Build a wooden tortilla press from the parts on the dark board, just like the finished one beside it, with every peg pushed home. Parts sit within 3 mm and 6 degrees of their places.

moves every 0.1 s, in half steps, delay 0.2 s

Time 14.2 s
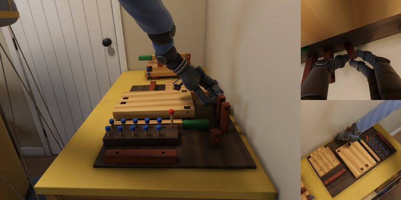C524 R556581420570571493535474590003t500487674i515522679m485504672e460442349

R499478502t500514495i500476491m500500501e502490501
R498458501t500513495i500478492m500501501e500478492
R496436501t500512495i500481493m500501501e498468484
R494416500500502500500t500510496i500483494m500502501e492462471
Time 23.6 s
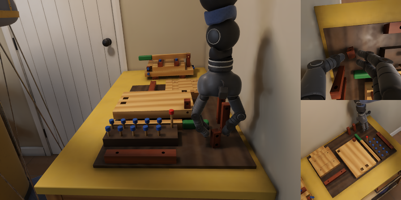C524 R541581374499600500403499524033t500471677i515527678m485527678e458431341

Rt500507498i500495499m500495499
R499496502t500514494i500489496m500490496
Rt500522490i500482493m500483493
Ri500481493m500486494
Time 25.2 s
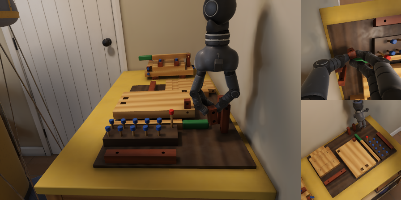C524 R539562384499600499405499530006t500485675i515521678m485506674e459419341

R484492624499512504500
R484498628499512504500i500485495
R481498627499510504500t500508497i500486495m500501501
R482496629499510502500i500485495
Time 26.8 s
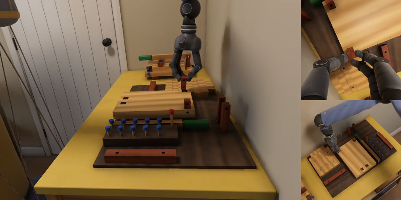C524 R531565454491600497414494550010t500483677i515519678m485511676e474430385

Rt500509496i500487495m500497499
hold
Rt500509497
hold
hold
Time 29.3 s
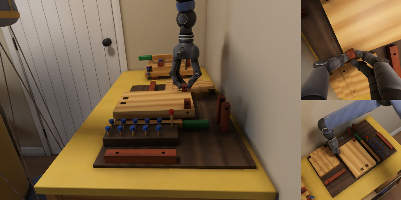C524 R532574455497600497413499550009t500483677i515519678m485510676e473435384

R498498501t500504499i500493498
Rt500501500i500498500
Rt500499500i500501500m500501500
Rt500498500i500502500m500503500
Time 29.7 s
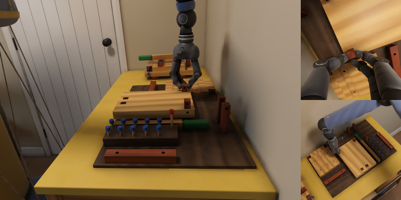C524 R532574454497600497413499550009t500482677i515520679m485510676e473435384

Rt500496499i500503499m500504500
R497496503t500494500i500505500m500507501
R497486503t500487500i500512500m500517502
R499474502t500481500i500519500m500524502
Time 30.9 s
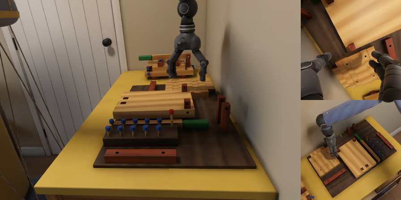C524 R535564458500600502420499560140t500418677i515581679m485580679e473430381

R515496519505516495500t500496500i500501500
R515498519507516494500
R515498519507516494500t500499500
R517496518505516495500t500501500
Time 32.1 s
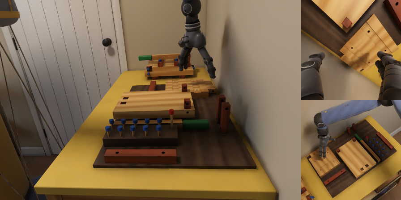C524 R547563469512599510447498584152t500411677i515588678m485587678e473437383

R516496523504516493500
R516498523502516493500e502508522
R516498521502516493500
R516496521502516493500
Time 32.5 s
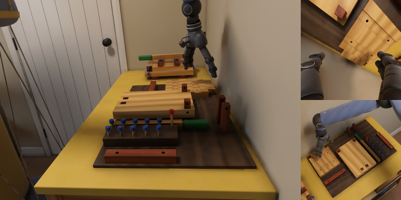C524 R552563473518598511458498591152t500411677i515588678m485587678e473439386

R515498519502518493500
R517498518502518491500
R518496520504516491500
R516496523504516493500
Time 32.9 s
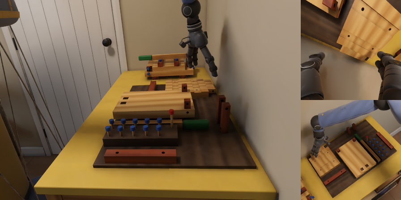C524 R556564477524597510470498595152t500411677i515588678m485587678e473441389

R513500519502516493500
R510504516502516493500
R509512512500516492500
R505518511500516492500
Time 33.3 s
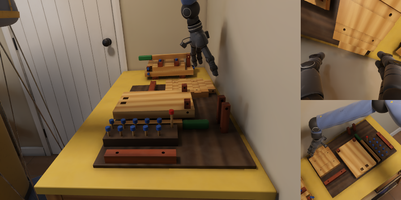C524 R561564481531595509483497598152t500411677i515588678m485587678e473443393

R503520512500518492500
R504520509502518491500
R504522507500516492500
R502524508500516492500
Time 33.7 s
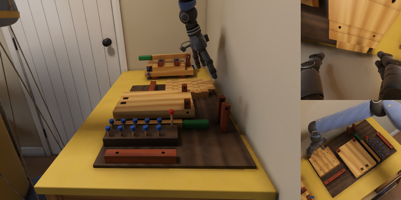C524 R562568483536593505494497600152t500411677i515588678m485587678e472448396

R503522510500516492500e495524530
R502522508500516492500e495524530
R502520508500516492500e495524530
R502520508500514494500e495524530
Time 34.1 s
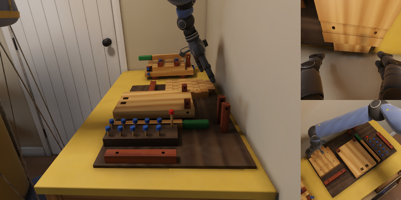C524 R564574484541591500506497600152t500411677i515588678m485587678e471452401

R502512508501510496500
R501506504499508496500
R499502502499504498500
hold
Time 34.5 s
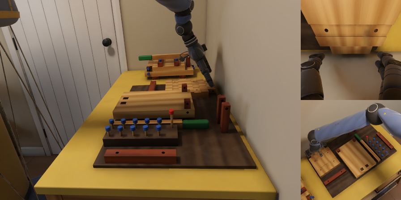C524 R565578485545589496516496599152t500411677i515588678m485587678e471455405

R496496501
hold
hold
hold
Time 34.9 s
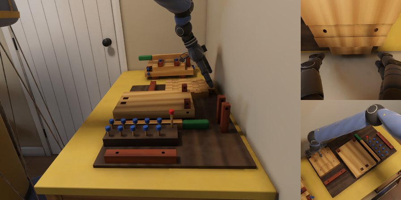C524 R565578485545589496516496599152t500411677i515588678m485587678e471456405

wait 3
R500504500
R504510501
R506520500500502500500
R510526499502502499500
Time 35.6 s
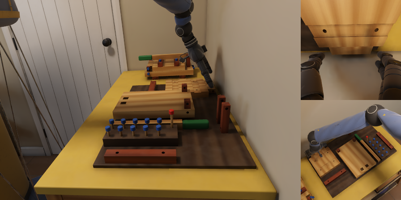C524 R566580485545589496517496599152t500411677i515588678m485587678e470457406

R508530500
R508522500
R504516501
R502508501
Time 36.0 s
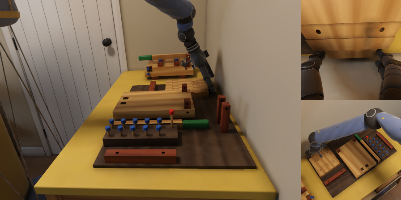C524 R568586485545589496517495598152t500411677i515588678m485587678e469461409

R498502501
hold
hold
hold
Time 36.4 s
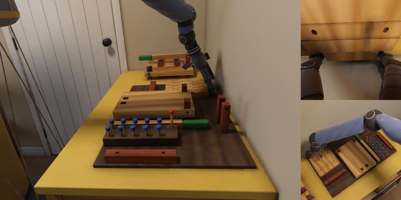C524 R568588485545589497517495598152t500411677i515588678m485587678e469462410

hold
Rt500505500i500492500m500494500
Ri500490500
Rt500504500i500496500m500494500
Rt500503500i500498500m500495500
Rt500503500
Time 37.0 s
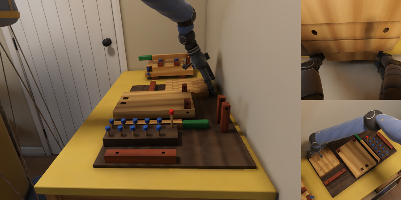C524 R568588485545589497517495598142t500416677i515579678m485582678e469462410

Rt500503500i500498500
Rt500501500m500498500
Rt500507502i500493501m500493501
Rt500515503i500488502m500487502
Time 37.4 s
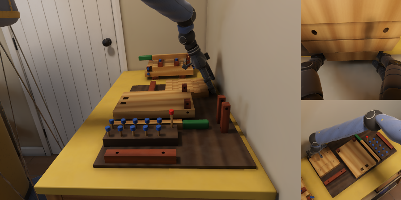C524 R568588485545589497517495598136t500419677i515579678m485576678e469462410

hold
Rt500511502m500494501
Rt500506501i500491502m500501500
Rt500503500i500492501m500504499
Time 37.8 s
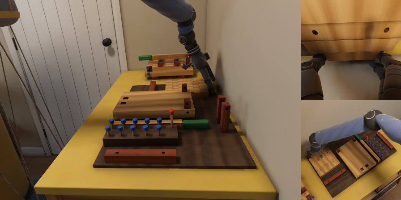C524 R568588485545589496517495598127t500423678i515579678m485565680e469462410

Rt500501500i500494501m500505499
Rt500501500i500495501m500505499
Rt500507501i500490502m500499500
Rt500517503i500483503m500491501
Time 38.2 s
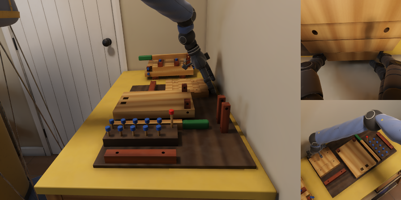C524 R568588485545589496517495598131t500421677i515579678m485570679e469462410

Rt500526503i500476503m500483502
Ri500475503m500486501
Rt500526501i500471502m500488499
Rt500524501m500494499
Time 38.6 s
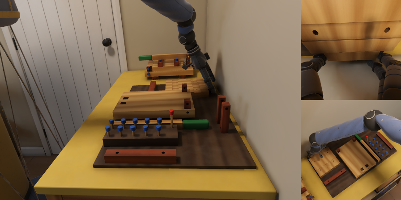C524 R568588485545589496517495598120t500425678i515579677m485556680e469462410

Rt500519501i500474503m500500499
Rt500511501i500478503m500507500
Rt500506501i500482503m500511500
Rt500504501i500484503m500511500
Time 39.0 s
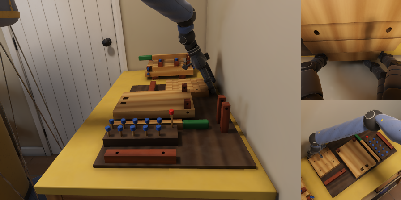C524 R568588485545589496517496598120t500425677i515581677m485555679e469462410

Rt500503500i500487502m500509499
Rt500503500i500488502m500507499
R498494499t500503500i500489502
Rt500506501i500487502m500501500
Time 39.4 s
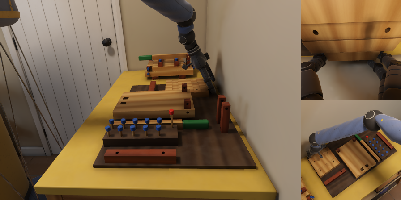C524 R568588485545589496517495598128t500422676i515579677m485566679e469462410

Rt500510502i500484503m500497501
Rt500515503i500481503m500493501
Rt500516503i500480503m500509499
Rm500510499
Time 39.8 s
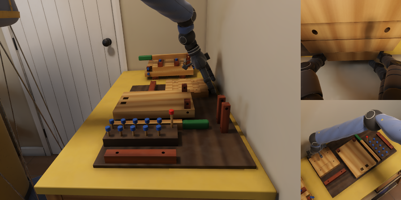C524 R568588485545589496517495598126t500423676i515578677m485564679e469462410

Ri500479503m500510499
Rm500506500
Rm500505500
Rm500505500
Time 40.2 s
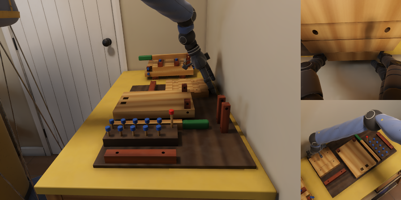C524 R568588485545589496517496598131t500424677i515579677m485575679e469462410

Rm500505500
hold
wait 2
R494488502
R492480502
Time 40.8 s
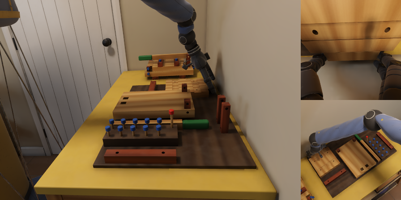C524 R569588485545589496517495598134t500424677i515579677m485582678e469462410

R492470502
R491460504502502499500
R486448504e508476490
R482440503e509472487
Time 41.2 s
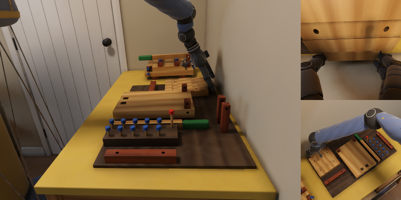C524 R567582485545589496518495598134t500424677i515579677m485582678e470459407

R478432504e510468481
R472430505
R466426505
R460428504
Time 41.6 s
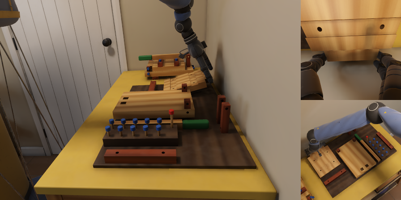C524 R564570486546589496518495598134t500424677i515579677m485582678e472452401

R456432505
R454434506e505468480
R448438505
R444440506
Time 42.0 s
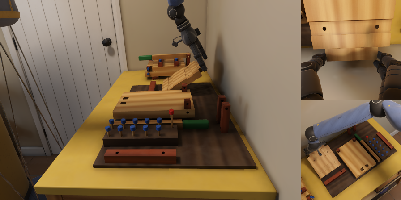C524 R555556486546589497518494598134t500424677i515579677m485582678e473445395

R440446507
R436450506
R432456507
R430460508e504466493
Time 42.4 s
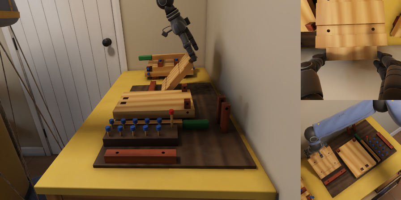C524 R543545487546589497518494598134t500424677i515579677m485582678e473440390

R428466508e509436504
R426470509e510424514
R424476509e508426516
R423480507e506436515
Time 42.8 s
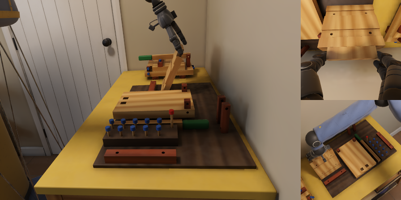C524 R526538489546589496518495598134t500424677i515579677m485582678e475428391

R431480505e505436519
R439476503e503440518
R452456500e500426515
R466436494e496422501
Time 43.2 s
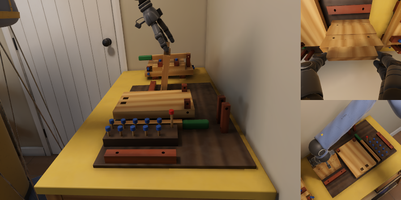C524 R513535490546589496518494598134t500424677i515579677m485582678e476414395

R469412485e493430479
R469404475e489434466
R463412462e483412467
R454432452e481416466
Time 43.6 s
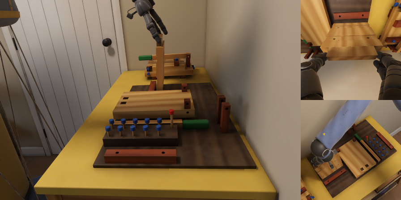C524 R507520486546589497518494598134t500424677i515579677m485582678e474398392

R444454442498498501500e478426464
R435476432e478440456
R429488425e480462447
R428492422e482484439
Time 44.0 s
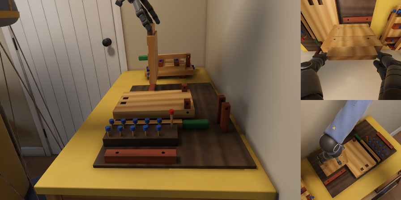C524 R494511472546589497517494598134t500424677i515579677m485582678e470381385

R426492422e482494437
R426492422e481498433
R425492424e479496433
R425492424e477500436
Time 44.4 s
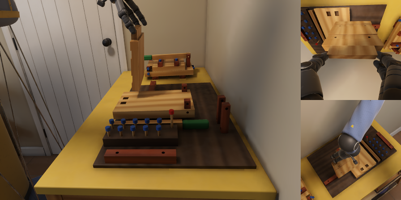C524 R480511456546589497517495598134t500423677i515579677m485582678e466378372

R430496427e477502436
R438498435499500502500e479508441
R451506453e486518452
R468516471e492524471
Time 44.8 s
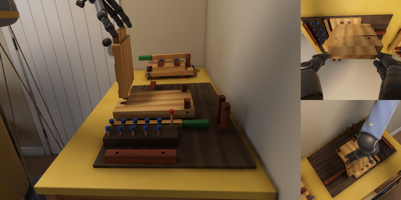C524 R466512440546589497517495598134t500423677i515579677m485582678e462378361

R482524488e499528480
R491524498e501530489
R497516503e499524490
R497506503e496518486
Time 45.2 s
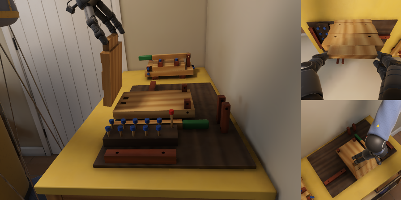C524 R462518436545589496517496598134t500423677i515579677m485582678e463383360

R494500502e494514479
Re495508481
hold
hold
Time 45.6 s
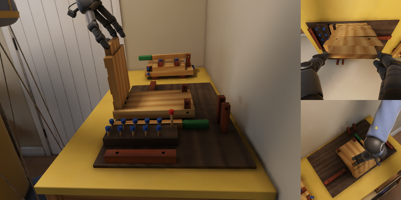C524 R462519436545589496517496598134t500424677i515579677m485582678e464384360

hold
hold
hold
hold
hold
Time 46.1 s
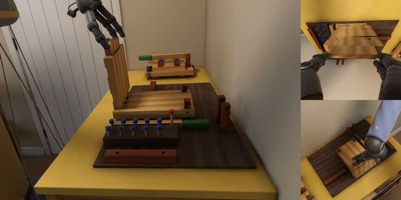C524 R462519436545589496517496598134t500424677i515579677m485582678e464384360

R499498502
R505500503
R511504501502502501500
R518508499e488516470
R538510496502502501500e484518455
